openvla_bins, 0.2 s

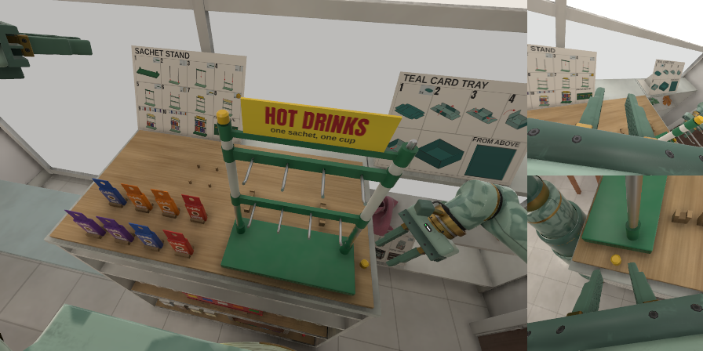R 288 178 555, -62 61 49, -23 -74 63, 38. L -299 -208 382, 64 -32 70, 76 40 -52, 31. Base. Head 12 50. Camera 613, 0 -64 -77

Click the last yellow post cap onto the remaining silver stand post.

118 137 136 129 127 128 88 128 128 128 128 128 128 73 128 128 128 128 128
